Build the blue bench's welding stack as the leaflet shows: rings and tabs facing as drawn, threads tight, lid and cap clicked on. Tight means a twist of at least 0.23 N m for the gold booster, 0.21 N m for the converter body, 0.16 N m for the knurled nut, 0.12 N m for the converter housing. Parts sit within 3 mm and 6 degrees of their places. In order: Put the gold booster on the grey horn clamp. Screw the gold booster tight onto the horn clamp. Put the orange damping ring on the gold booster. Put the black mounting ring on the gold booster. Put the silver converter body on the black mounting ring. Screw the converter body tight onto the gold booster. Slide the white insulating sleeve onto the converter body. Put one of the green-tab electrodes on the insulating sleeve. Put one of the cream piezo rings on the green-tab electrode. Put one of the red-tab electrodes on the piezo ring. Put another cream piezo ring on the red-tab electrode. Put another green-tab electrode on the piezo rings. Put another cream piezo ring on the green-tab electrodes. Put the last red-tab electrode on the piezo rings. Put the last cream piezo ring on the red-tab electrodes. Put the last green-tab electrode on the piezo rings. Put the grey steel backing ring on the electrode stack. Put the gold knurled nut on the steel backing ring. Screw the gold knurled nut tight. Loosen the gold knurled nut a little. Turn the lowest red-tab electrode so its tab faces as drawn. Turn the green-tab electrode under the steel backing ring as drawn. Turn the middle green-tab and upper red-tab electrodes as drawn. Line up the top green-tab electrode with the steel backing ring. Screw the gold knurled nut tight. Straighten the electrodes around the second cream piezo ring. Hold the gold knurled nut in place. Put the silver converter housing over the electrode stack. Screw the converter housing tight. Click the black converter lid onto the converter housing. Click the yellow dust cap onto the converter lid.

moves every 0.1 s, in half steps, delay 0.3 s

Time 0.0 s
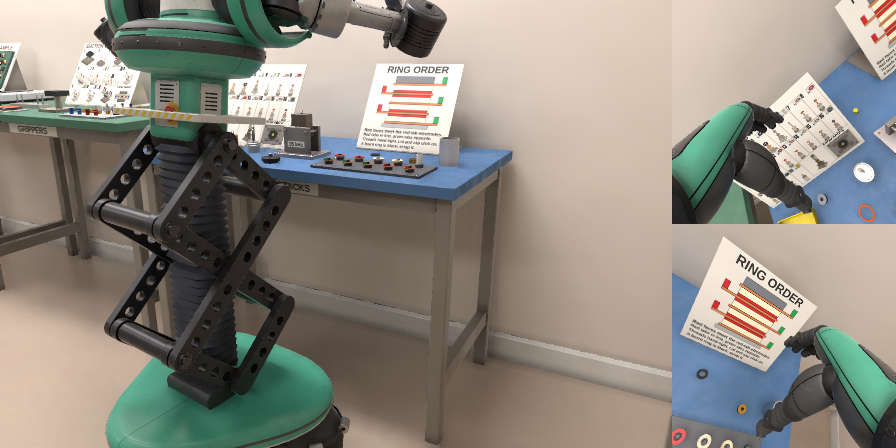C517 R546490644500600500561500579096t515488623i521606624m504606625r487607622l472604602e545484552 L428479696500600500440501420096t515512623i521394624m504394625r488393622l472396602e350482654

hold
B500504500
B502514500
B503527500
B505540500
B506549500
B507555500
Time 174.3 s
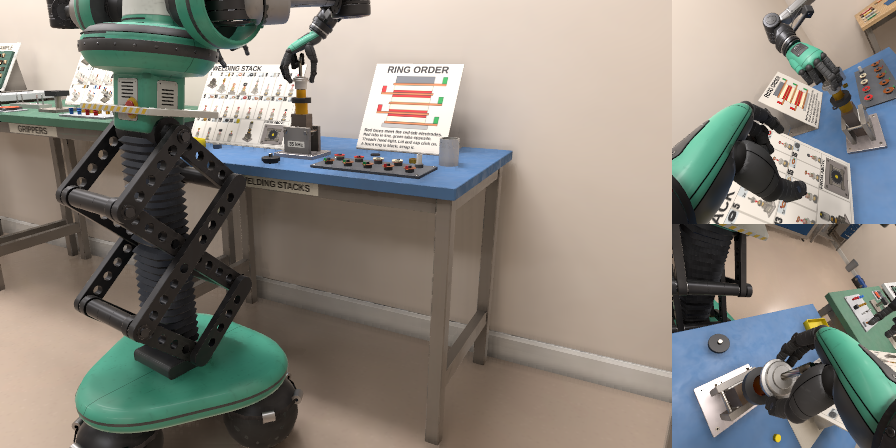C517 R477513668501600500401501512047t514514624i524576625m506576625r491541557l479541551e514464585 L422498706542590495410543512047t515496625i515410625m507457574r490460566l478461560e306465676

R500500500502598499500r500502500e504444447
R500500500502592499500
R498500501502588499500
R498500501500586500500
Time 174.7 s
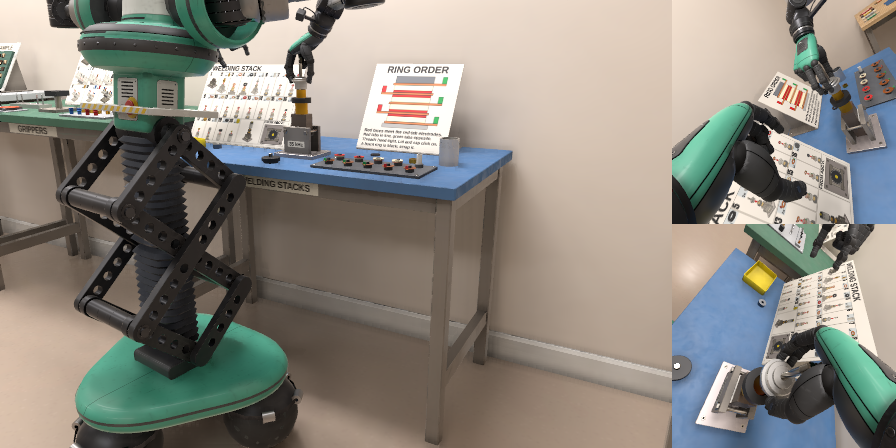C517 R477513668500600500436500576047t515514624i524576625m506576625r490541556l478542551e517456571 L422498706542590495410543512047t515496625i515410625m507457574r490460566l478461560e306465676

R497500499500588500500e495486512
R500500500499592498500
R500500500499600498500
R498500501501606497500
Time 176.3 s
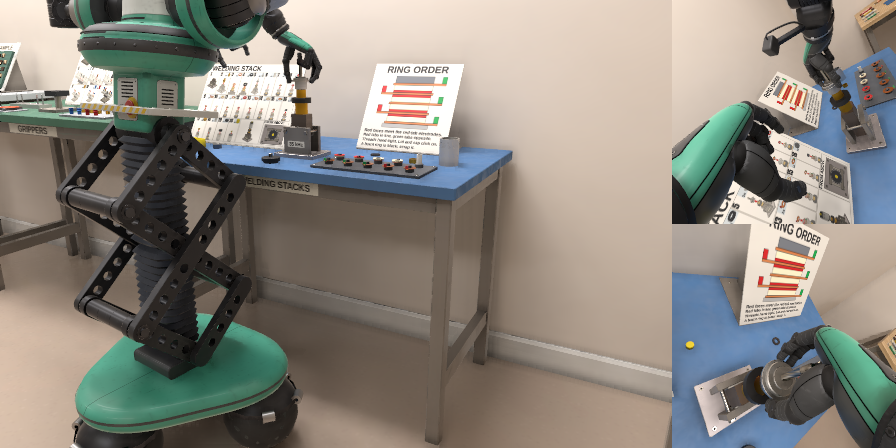C517 R477513668500600501599500515052t514511624i524578626m506578625r490543556l478542551e502443599 L422498706542591495410543512047t515496625i515410625m507457574r490460566l478461560e306465676

Rr500497504
Rr500499505l500500502
Rl500501503
R500498500500492500500r500501503
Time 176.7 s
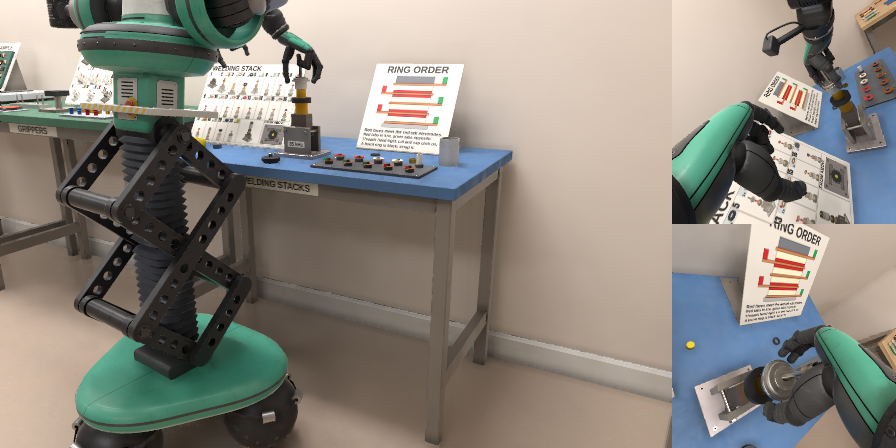C517 R477513668500600501599500515063t515507624i524585626m506585625r490541560l478539555e502443599 L422498706542590495410543512047t515496625i515410625m507457574r490460566l478461560e306465676

R500500500500456500500l501500502e519494468
R500500500500418500500r500500501
R501500497500396500500r500500501l501500501e547502417
R499498498501390502500l500500501
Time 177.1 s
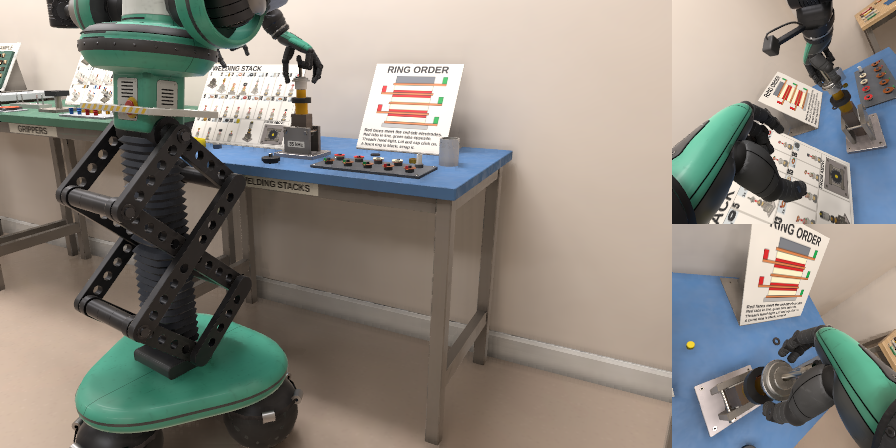C517 R477513669500600500598500520063t515508624i524585626m506585625r490540565l478540558e503443596 L422498706542590495410543512047t515496625i515410625m507457574r490460566l478461560e306465676

R499498498501390502500e544518408
R500500500501390502500
R500500500503396501500
R500500500503404501500e517524453
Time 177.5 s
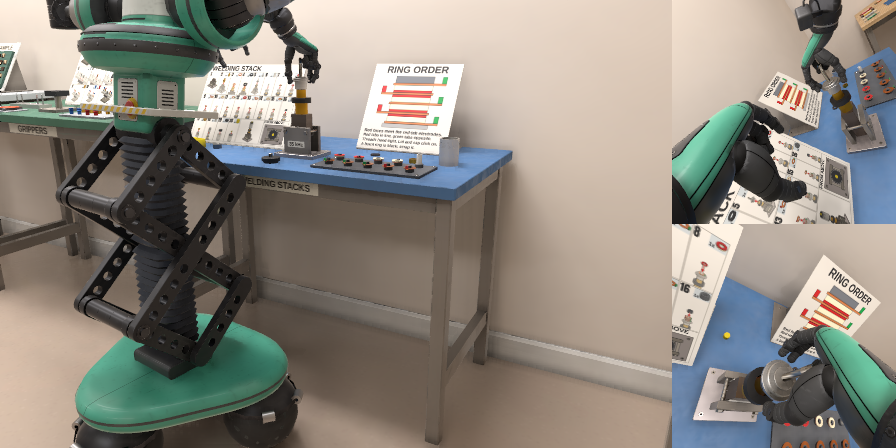C517 R477513668500600500560500580063t515508624i524586626m506585625r490540566l479539559e512445579 L422498706542590495410543512047t515496625i515410625m507457574r490460566l478461560e306466676

R500498500501410502500
R501498502501414502500
R501498502501414502500e514566501
R500500500501406502500e510584522
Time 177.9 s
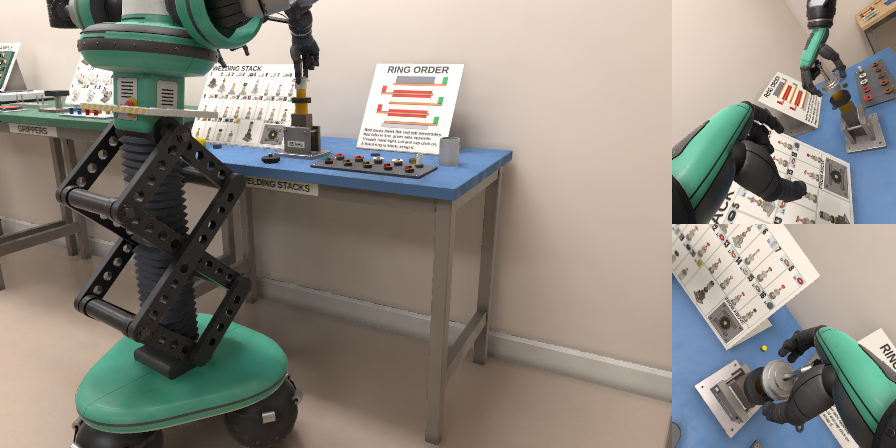C517 R477513668501600500493500600063t515508624i524586626m506585625r490540566l479539559e516450569 L422498706542590495410543512047t515496625i515410625m507457574r490460566l478461560e306465676

R501502497499400503500
R500498500499394503500
R497500499499392503500
R497500499499390503500e469516590
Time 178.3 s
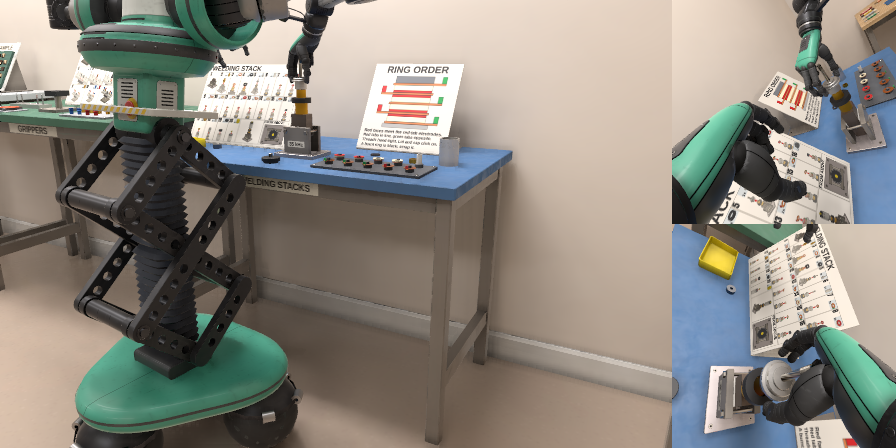C517 R477514668502600500442501581063t515508624i524586626m506585625r490540566l479539559e518460571 L422498706542591495410543512047t515496625i515410625m507457574r490460566l478461560e306466676

R499500498500390500500t500503500i500498500m500498500
R499498498500388500500t500506500i500495500m500495500
R499500498499388498500e443498593
R499498498499390498500t500505500i500495500m500495500
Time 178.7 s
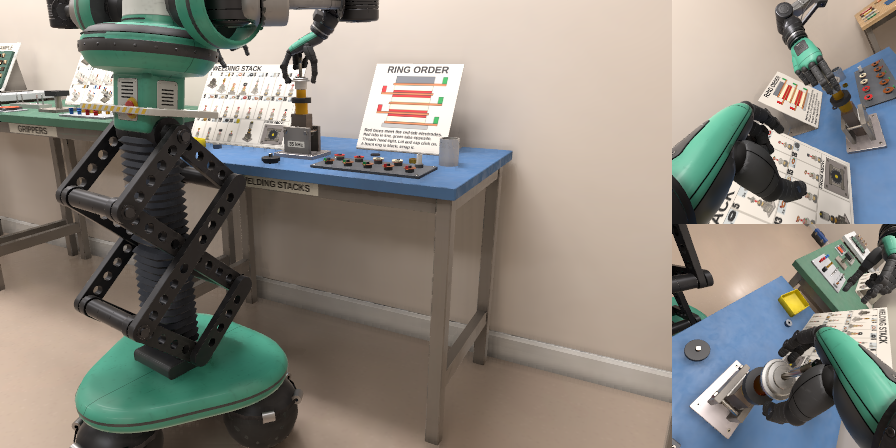C517 R477514668500600501400500510063t515508624i524586626m506585625r490540566l479539559e512467590 L422498706542591495410542512047t515496625i515410625m507457574r490460566l478461560e306465676

R500498500498396497500t500504500i500495500m500495500e440472572
R499498498496430498500t500499500i500495500m500495500
R500496500496470498500i500494500m500500501
Rt499506500i499497500m500498500
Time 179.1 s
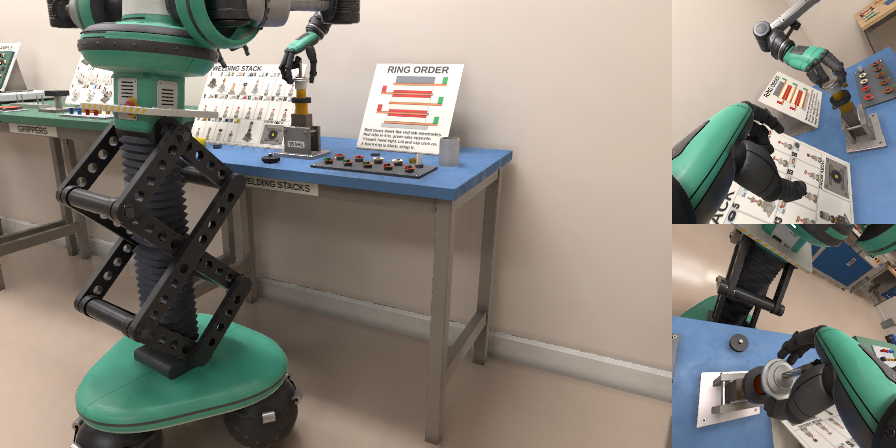C517 R477514668499600502423500437051t515513624i524579626m506579625r490540566l479539559e501466606 L422498706542591495410542512047t515496625i515410625m507457574r490460566l478461560e306465676

R502500499t500514499i499496499m500496499r500500497l500500498
Rt500519498i499493499m500492498l501500497
Rr500500497
Rt501518497i499491499m500491498r500500497l501501498
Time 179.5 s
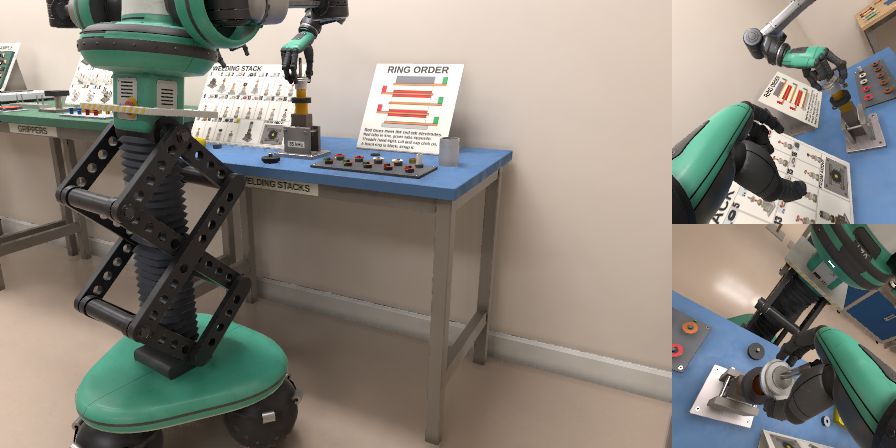C517 R477513668500600500438500421049t515513624i524577626m506578626r490540566l479539559e498465609 L422498706542591495410543512047t515496625i515410625m507457574r490460566l478461560e306465676

Rr500500497l500500498
Rr500500497l500500498
Rr500500497l500500498
R500500500500518500500t501525495i499487498m500488497l500501498
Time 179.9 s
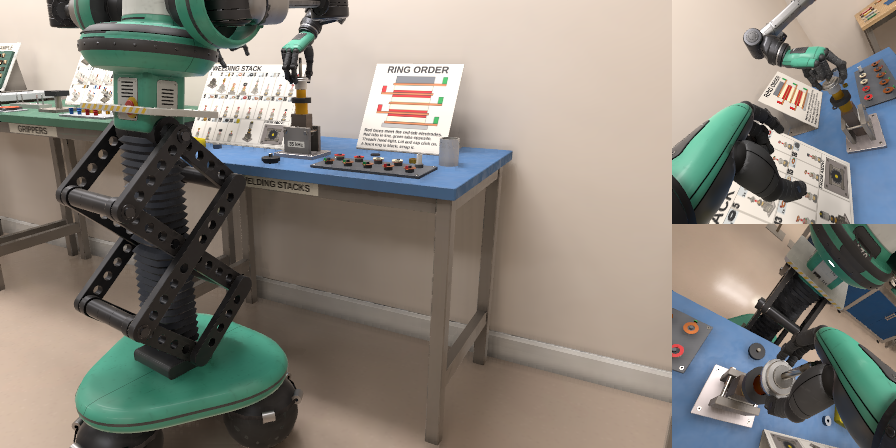C517 R477513668500600500438500421047t516515625i524577626m506577625r490540562l479540556e498465609 L422498706542590495410543512047t515496625i515410625m507457574r490460566l478461560e306465676

R500500500502560499500t502529493i499485497m500486496r500501498l500501498e533498465
R500500500502594499500t502531493i499484497m499485496l500501498
R500500500501608502500i498484497r499501498e560500419
R500500500501610502500l500501499
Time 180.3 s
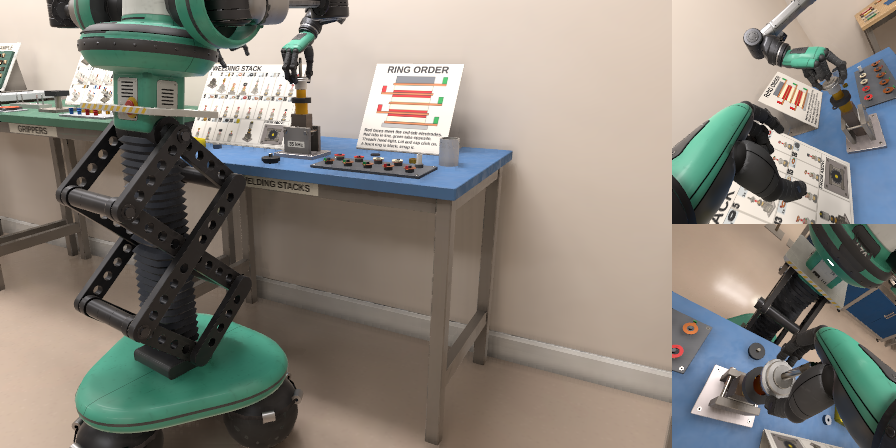C517 R477514668500600500431500427047t515515624i524577626m507577625r490540559l479540553e501465606 L422498706542590495410543512047t515496625i515410625m507457574r490460566l478461560e306465676

R498500501501612502500e552494406
R499500503501612502500r500502499
R501500502503610501500e534478407
R501500502502606499500
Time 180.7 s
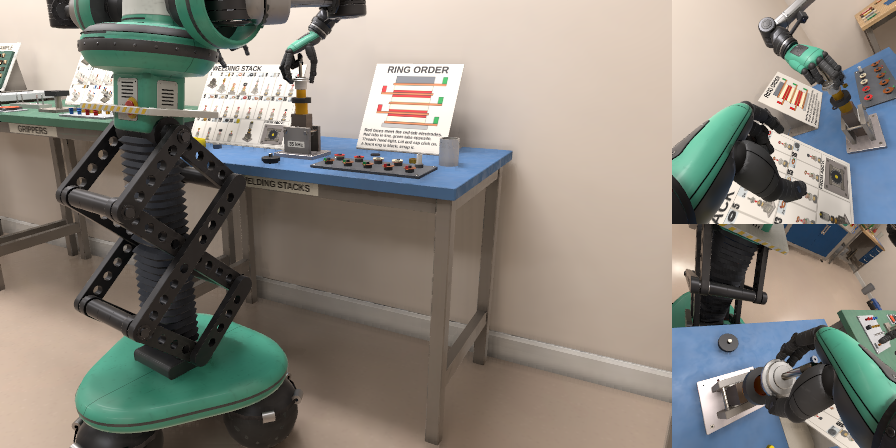C517 R477514668501600500400501494046t515515625i524576626m506577625r490541557l478542551e512464589 L422498706542590495410543512047t515496625i515410625m507457574r490460566l478461560e306465676

R499500503500602500500e512456433
R501500502501598502500
R501500502501590502500e494442469
R501500502501584502500
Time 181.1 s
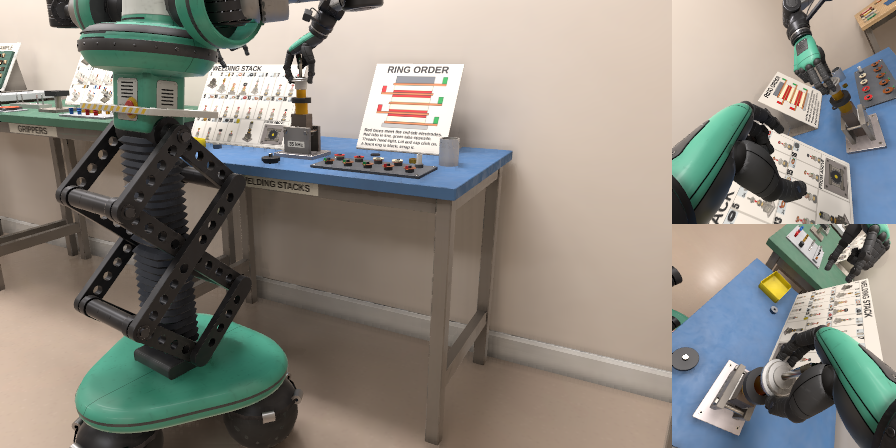C517 R477514668501600500424501565046t515515625i524576626m506576625r490543556l478542551e517458573 L422498706542590495410543512047t515496625i515410625m507457574r490460566l478461560e306465676

R498500501500584500500t504531492e489460502
R498500501500588500500e495490515
R501500502500592500500
R501502502499600498500
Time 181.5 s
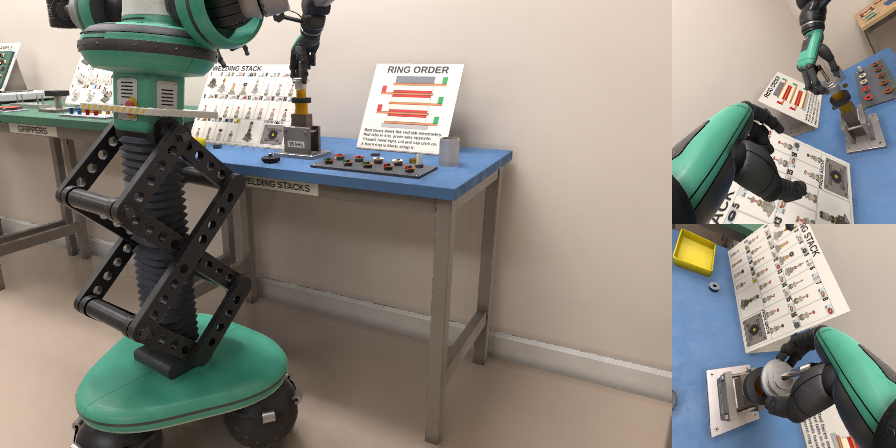C517 R477513668500600500477500597046t515515625i524576626m506576625r490543556l478542551e516448569 L422498706542590495410543512047t515496625i515410625m507457574r490460566l478461560e306465676

R501500502499608498500
R501500502499612498500e461476589
R501500502499608498500
R500500500499594498500
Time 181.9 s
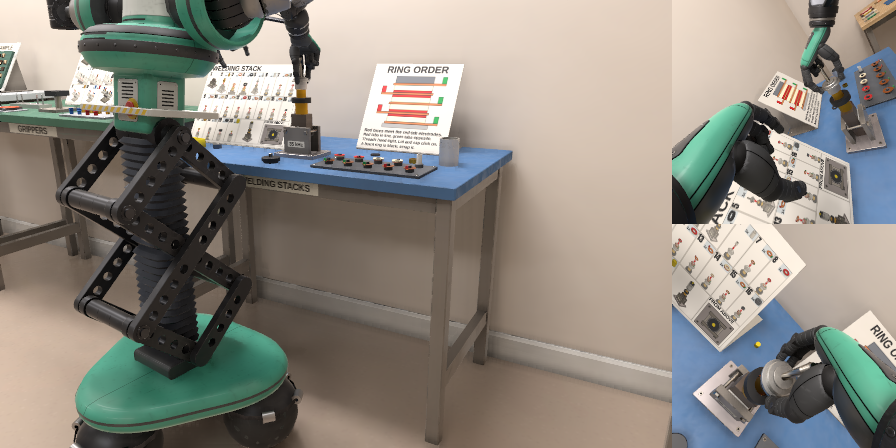C517 R477513668500600501543500590046t515515624i524576626m506576625r490543556l478542551e513446578 L422498706542591495410542512047t515496625i515410625m507457574r490460566l478461560e306466676

R502500499497576499500e460488562
R503500498497560499500t510531493
R502500499497548499500t513531493e473494537
R501500497498530501500
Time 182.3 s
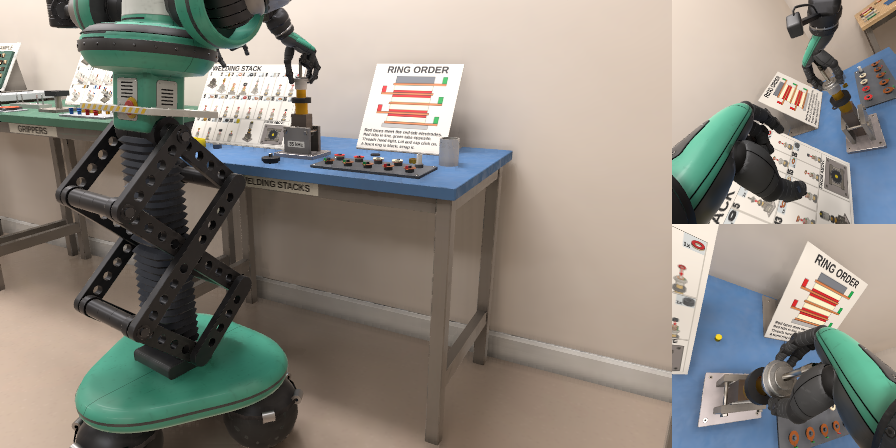C517 R477513669500600502591499542045t509516624i525575626m506577626r490543556l478542551e505443594 L422498706542590495410543512047t515496625i515410625m507457574r490460566l478461560e306465676

R502500499500514500500t515531493
hold
R499498503
Rt512524495i497488497m500490497
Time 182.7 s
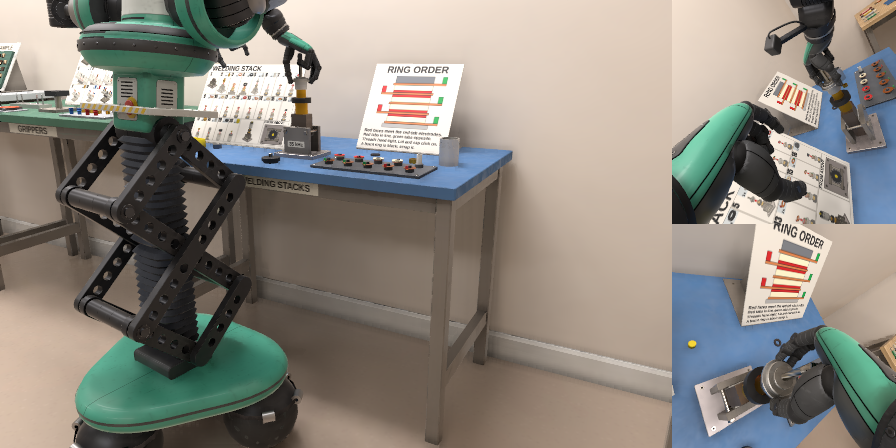C517 R477513668500600501599500516045t509516624i525575626m506576625r490543556l478542551e501442598 L422498706542590495410543512047t515496625i515410625m507457574r490460566l478461560e306465676

Rt504508499i499496499m500497499
Rt499500500i500501500m500501500
Rt500499500m500502500
Rt501499500i500502500m500502500
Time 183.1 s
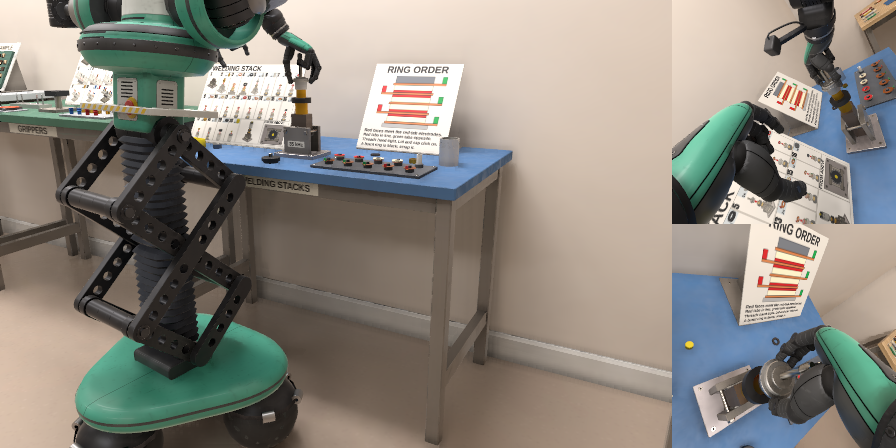C517 R477513668500600501599500515045t510515624i525576625m505575625r490543556l478542551e501442598 L422498706542590495410543512047t515496625i515410625m507457574r490460566l478461560e306465676

R498500501t501499500i500502500m500502500
Rt502496500i500505500m500505500r500499501l500499501
Rt504493500i499508500m501508500r500499502l500500503
Rt505496500i499506500m501505500r500498506l500499504
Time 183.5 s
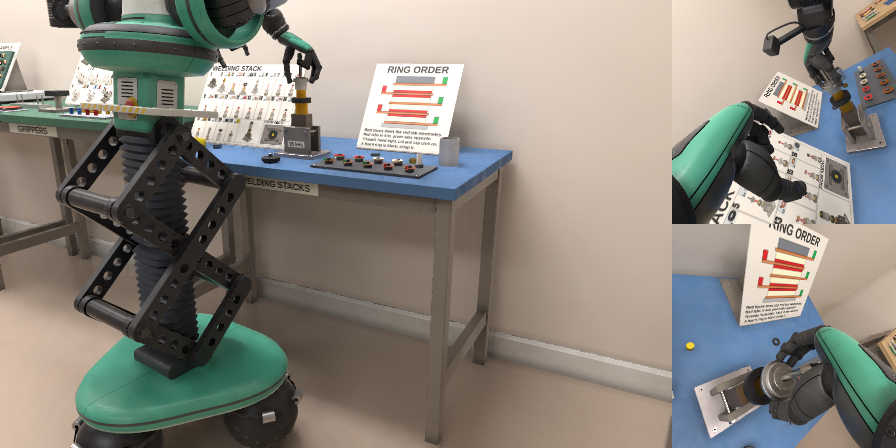C517 R477513668500600501599500515051t509512624i525578625m505578625r490543556l478542551e501442599 L422498706542590495410543512047t515496625i515410625m507457574r490460566l478461560e306465676

Rt504499501r500499504
Rl501498505
Rt501502500r500500502l501498503
Rl501499503
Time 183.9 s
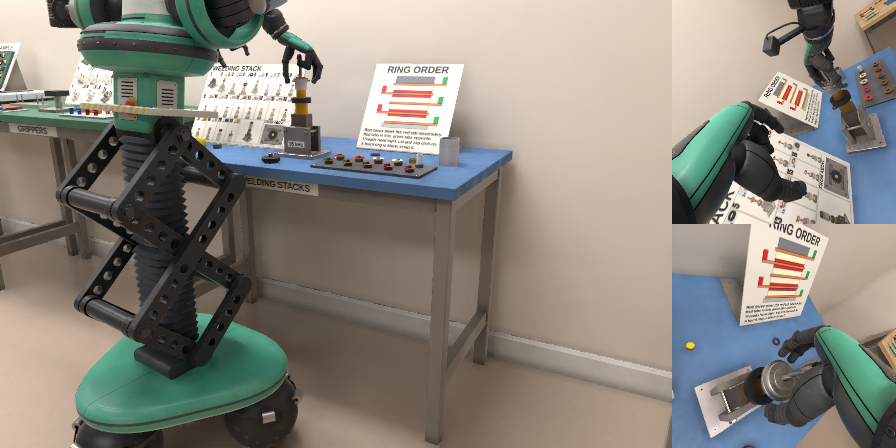C517 R477513668500600501599500515063t514507624i524585626m506585625r490541561l478541555e501442599 L422498706542590495410543512047t515496625i515410625m507457574r490460566l478461560e306465676

Rr500500502
Rr500500502
R500496500r500500502l500500501
R500480500r500500502
R500458500
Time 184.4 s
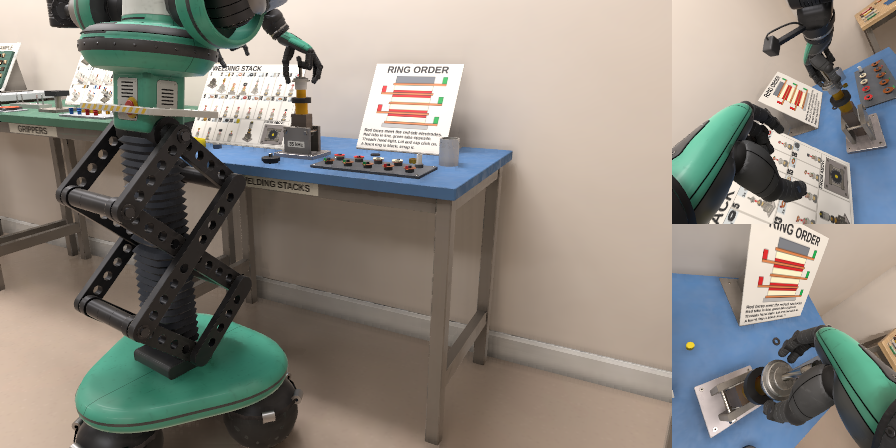C517 R477513668500600501599500515061t515509624i524585626m506585625r490541564l479539559e501442599 L422498706542590495410543512047t515496625i515410625m507457574r490460566l478461560e306465676

R501428497e494466482
R503408494t500503500i500498500m500497500
R520416470498494501500t500509500i500492500m500491500
R540444442498486501500t500512500i500488500m500488500
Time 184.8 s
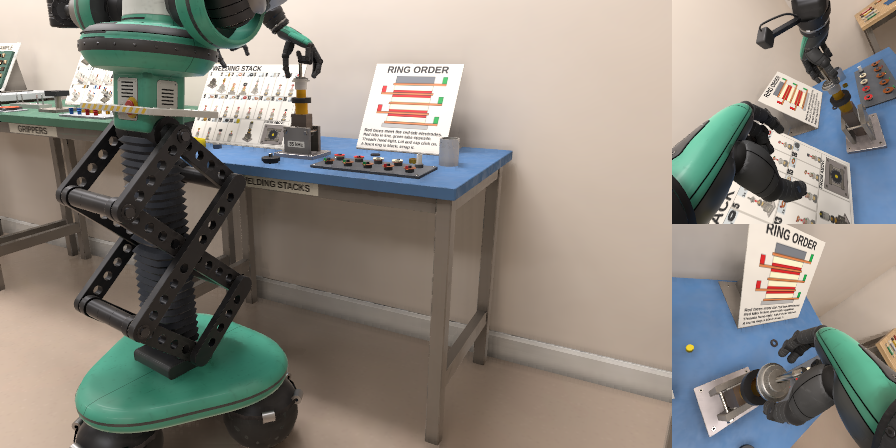C517 R477506668500600501599500515061t515509624i524585626m506585625r490541566l479539560e501439597 L422498706542591495410543512047t515496625i515410625m507457574r490460566l478461560e306465676

R567482415500466500500t500511500i500488500m500488500
R582512402500448500500t500503500i499498500m500498500e568532338
R590534400498432501500t501516497i499492498m500492497r500500498l500500498e560560308
R588544405498422501500t500502500i500497500m500498500r500500501l501500500
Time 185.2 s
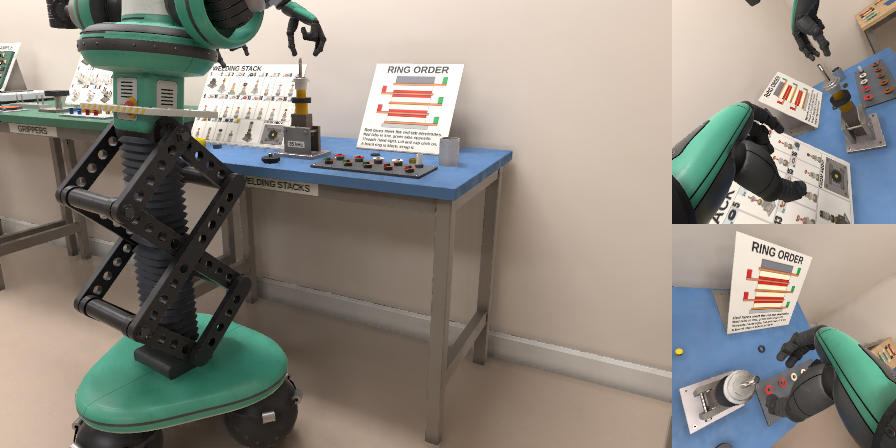C517 R482493660500600501598500522041t515519624i524575626m506574626r490541566l479539560e504435588 L422498706542590495410543512047t515496625i515410625m507457574r490460566l478461560e306465676

R584550417501418502500t500501500i500498500m500498500r500500501
R583552427501418502500t501511497i499493498m500493498r500500499l500500499
R580554435500420500500t500498500i500499500m500500501r500500501l500500501
R577554442500422500500t500496501i500502501m500502501r500500501l500500501
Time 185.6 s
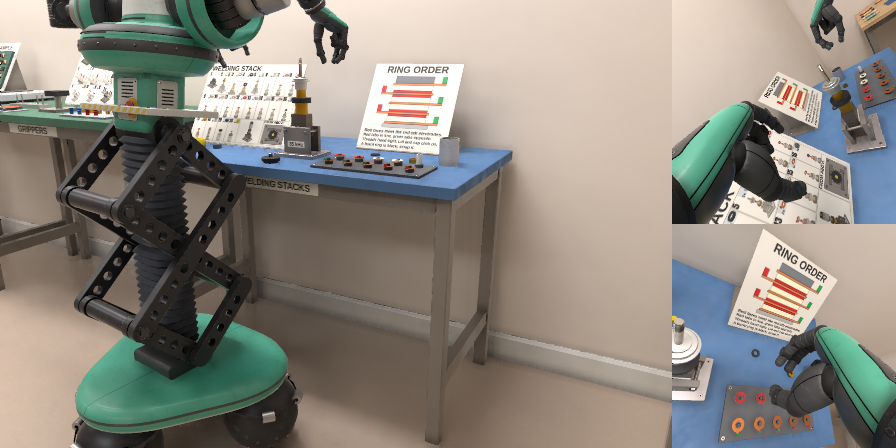C517 R503502639499600500570500571028t515526624i524569625m506569625r490541566l479539559e516453541 L422498706542590495410543512047t515496625i515410625m507457574r490460566l478461560e306465676

R576554447500422500500l500500501
R575554450502424499500
R577558453502424499500
R580564454502422499500
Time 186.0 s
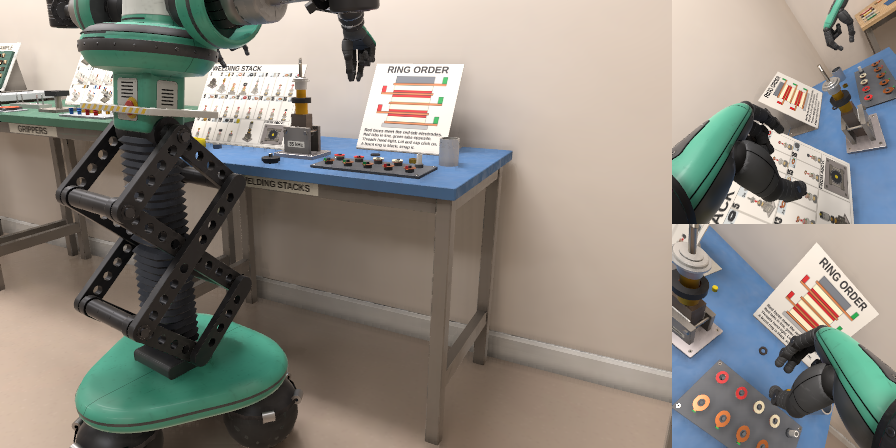C517 R518513626499600499521501598028t515526624i523569625m506568625r490541566l479539560e509468519 L422498706542590495410543512047t515496625i515410625m507457574r490460566l478461560e306465676

R582568455502420499500
R588574456502422499500
R592582459502422499500
R590586464502430499500
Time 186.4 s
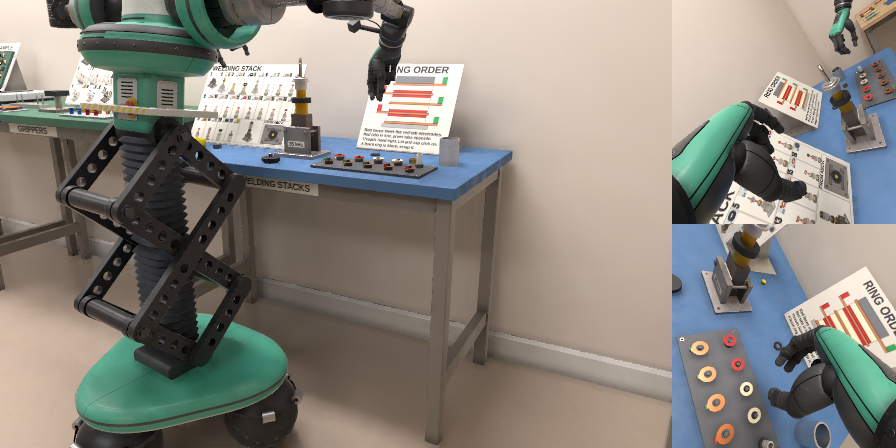C517 R532524618499600499474500597029t515525624i523569626m506569625r490541566l479539560e509469518 L422498706542590495410543512047t515496625i515410625m507457574r490460566l478461560e306465676

R582586471501442497500
R562574480501460497500
R535554489499480498500
R516528495499492498500
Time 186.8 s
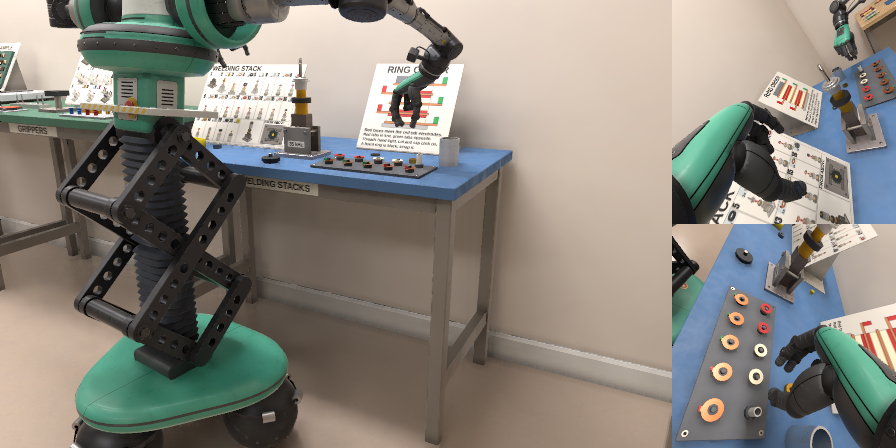C517 R552544609499600500427499568029t515525624i523569626m506569625r490541566l479539560e518469540 L422498706542591495410542512047t515496625i515410625m507457574r490460566l478461560e306465676

R505510497
hold
hold
hold
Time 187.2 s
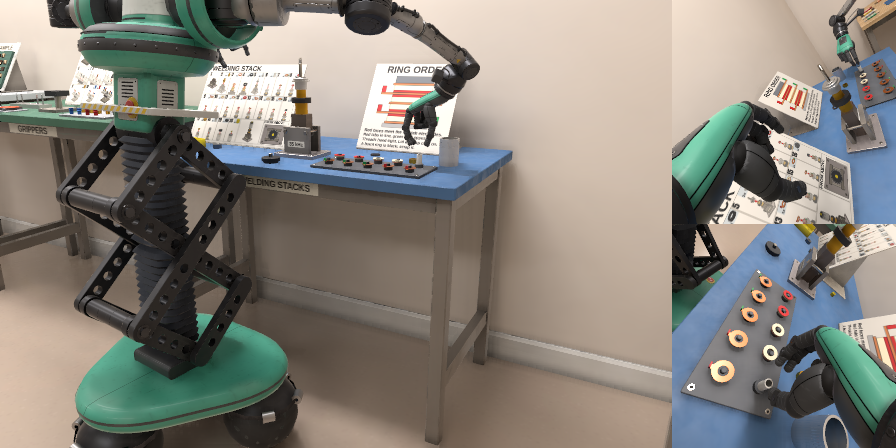C517 R557551607499600500420499560029t515525624i523569626m506569625r490541566l479539560e519472549 L422498706542590495410543512047t515496625i515410625m507457574r490460566l478461560e306465676

hold
R502510499t500503500i500496500m500497500
R503520501t500504499i500497499m500498499r500500499l500500499
R501534502t500502500i500498500m500498500r500499500
R500540500t500501500i500499500m500499500
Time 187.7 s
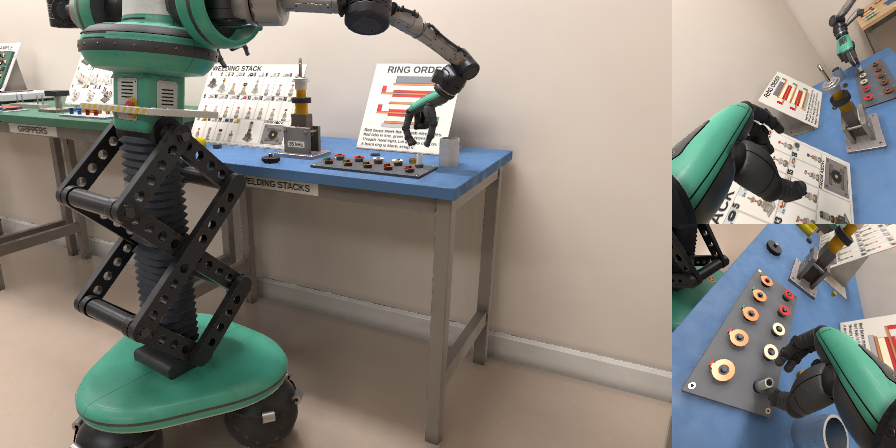C517 R557552607500600500420500561027t515526624i523568626m506568625r490541566l479539560e519473549 L422498706542590495410543512047t515496625i515410625m507457574r490460566l478461560e306465676

R500536500t500502500i500498500m500499500r500500498l501500498e497526506
R500522500t500502500i500496500m500497500r500501500l501500500
R500510500t500503500i500495500m500496500r500500501
R500502500501500497500t500503500i500496500m500496500
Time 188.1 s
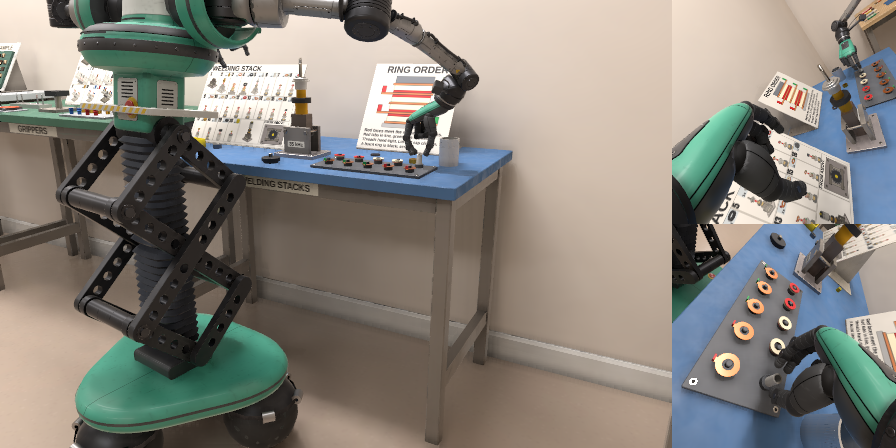C517 R558558607500600500420500561023t515528624i523566625m506566625r490540566l478539559e519475552 L422498706542591495410543512047t515496625i515410625m507457574r490460566l478461560e306465676

Ri500495500m500495500l500500501
Rt500503500i500495500m500496500
Ri500495500m500495500
Rt500503500i500495500m500495500
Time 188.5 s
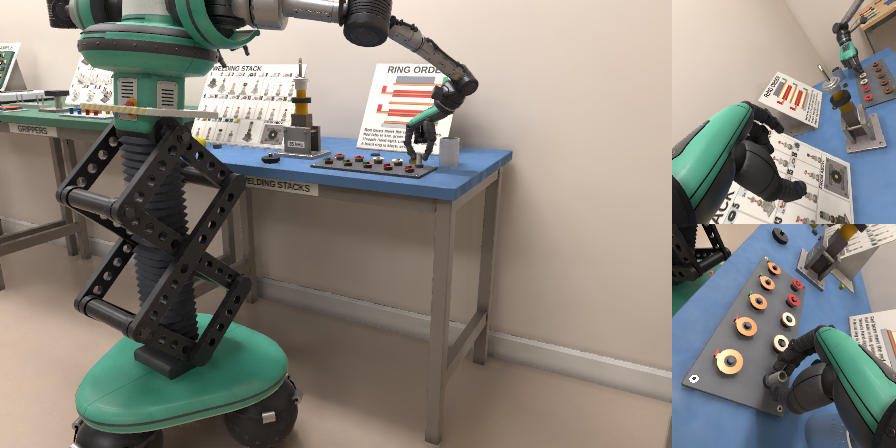C517 R558561607501600500420501561013t516532624i523560625m506561625r490540566l479539559e519478552 L422498706542590495410543512047t515496625i515410625m507457574r490460566l478461560e306465676

Rt500498500i500500499m500495500
Rt499500500i500498499m500499500
Rt500505499i500496499m500499499r500501498l500500499
Rm500500499r500500497l500500498
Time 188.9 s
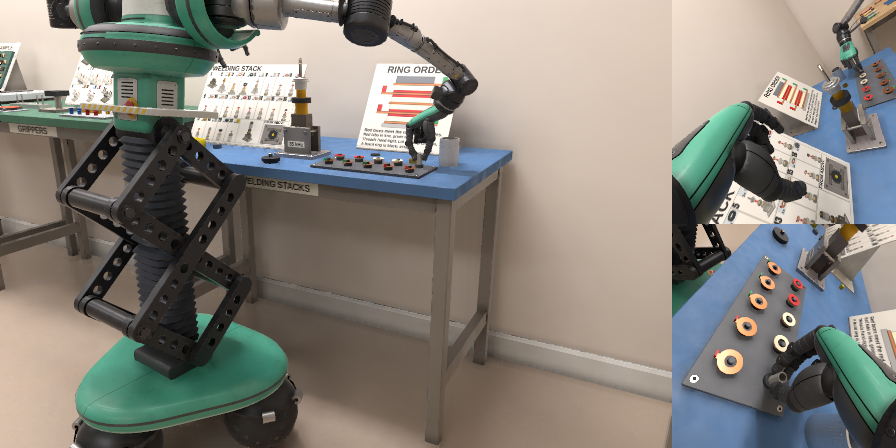C517 R558561607501600500420501561009t515532624i524556626m506555626r490540566l479539560e519478551 L422498706542590495410543512047t515496625i515410625m507457574r490460566l478461560e306465676

Rm500499499r500500497l500500497
Ri499497499m500498499r500500497
Rt501504499l500501498
Rr500501498
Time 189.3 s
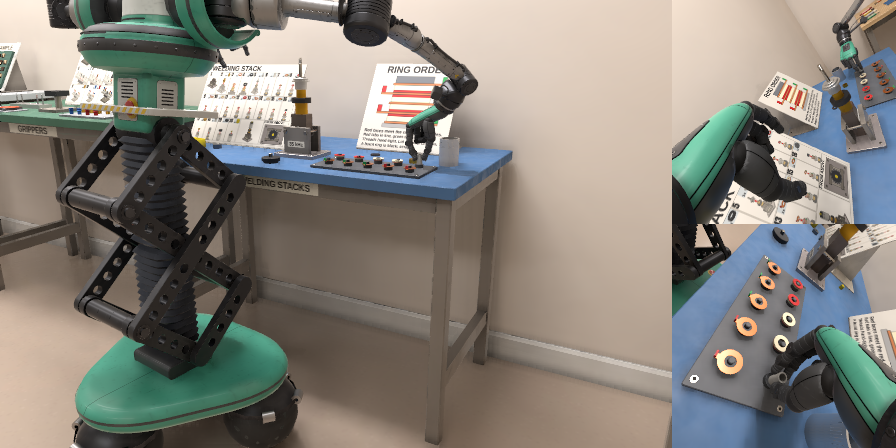C517 R558561607501600500421501561007t515533624i525555626m506556625r490540564l479539558e519478551 L422498706542590495410543512047t515496625i515410625m507457574r490460566l478461560e306465676

R500498500
R500492500
R500482500
R500464500
R497444502500502500500
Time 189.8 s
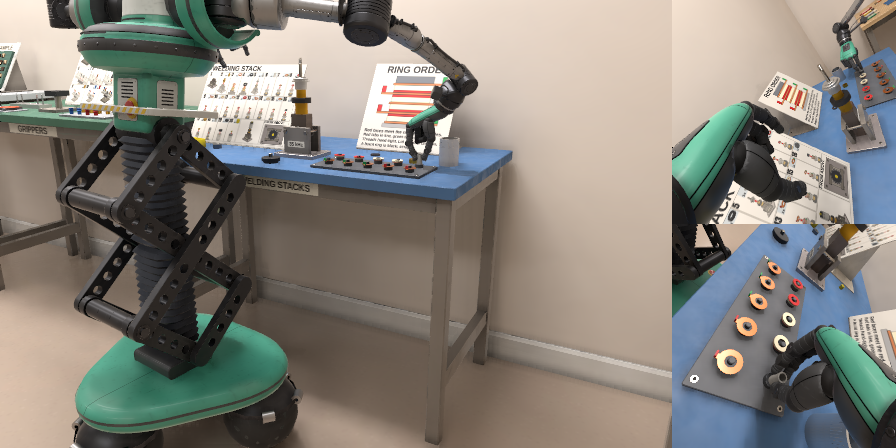C517 R558561607501600500421501561007t515533624i524555626m506556625r490541561l478540556e519478551 L422498706542590495410543512047t515496625i515410625m507457574r490460566l478461560e306465676

R487414510500506500500
R475390517499512503500
R459380528499522503500
R444384539500530500500
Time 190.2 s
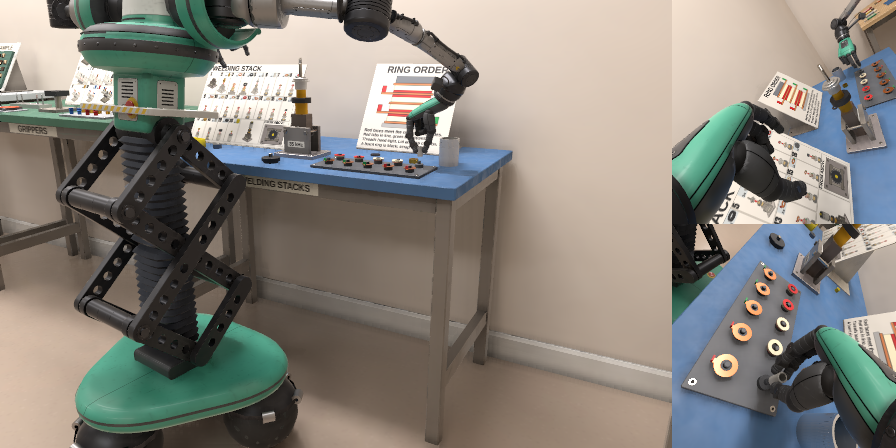C517 R558554607501600500421501561007t515533624i524555626m506556625r490541561l478540556e519475548 L422498706542591495410543512047t515496625i515410625m507457574r490460566l478461560e306465676

R434392550500536500500
R425400555501540502500e487478457
R419410560499544503500
R414418563501546502500
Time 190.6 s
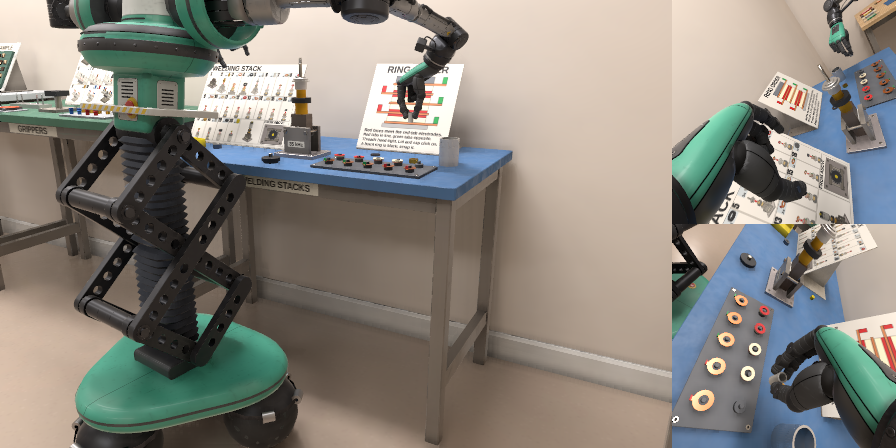C517 R548528614501600500433501574007t515533624i524555626m506556625r490541561l478540556e516468534 L422498706542590495410543512047t515496625i515410625m507457574r490460566l478461560e306465676

R409428566501548502500
R406432570501550502500
R401438573501550502500
R400444574501548502500e509466539
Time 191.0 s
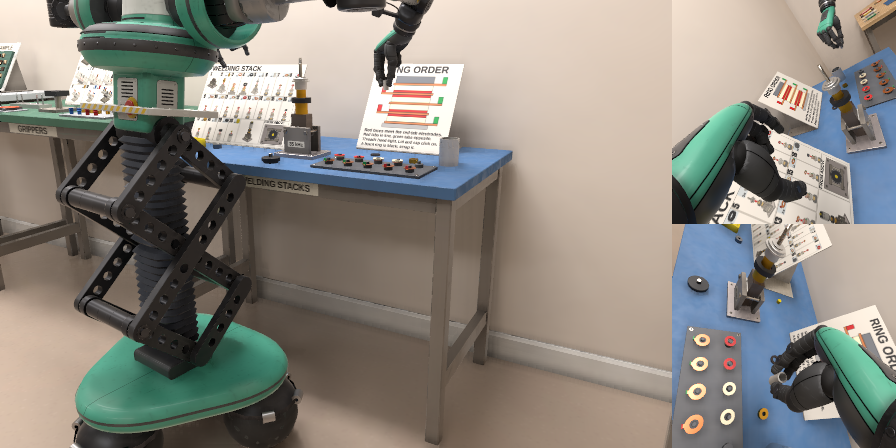C517 R531510627501600500459501591007t515533624i524555626m506556625r490541561l478540556e514464529 L422498706542591495410543512047t515496625i515410625m507457574r490460566l478461560e306465676

R398452575501548502500e512454558
R397456578500546500500
R394464577500542500500t502505499l500500499
R395470579501538502500e499440607
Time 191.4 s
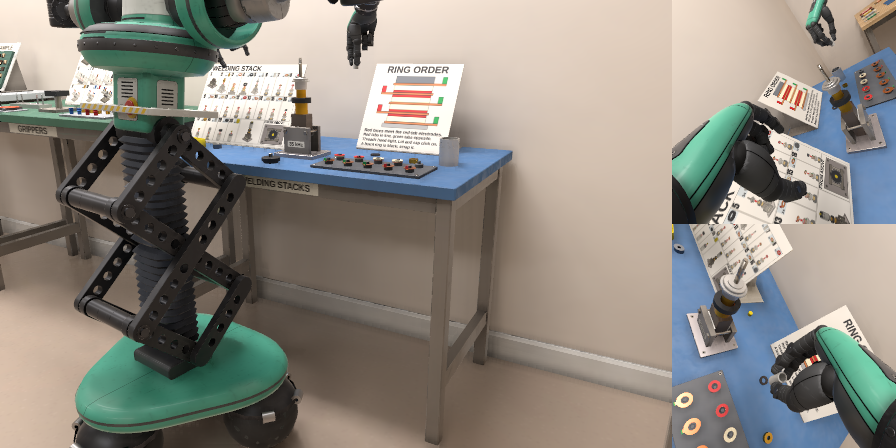C517 R511498642501600500492500600007t515533624i524555626m506556625r490541561l478540556e516458537 L422498706542591495410542512047t515496625i515410625m507457574r490460566l478461560e306465676

R399478577501532502500e488438611
R408488569500526500500e479444607
R430496552502516499500
R456502532503508501500
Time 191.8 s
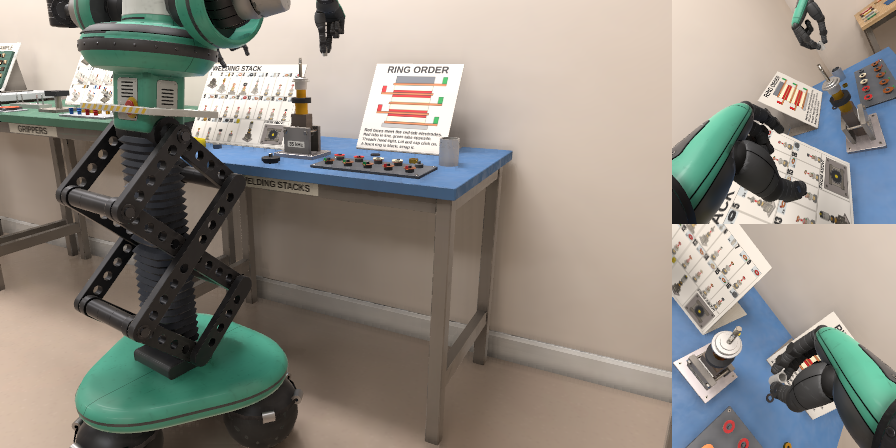C517 R490490659500600500520500598007t516533624i524556626m506556625r490541561l478540555e516445558 L422498706542591495410542512047t515496625i515410625m507457574r490460566l478461560e306465676

R481504511
hold
R502500499500500500500
R500500500
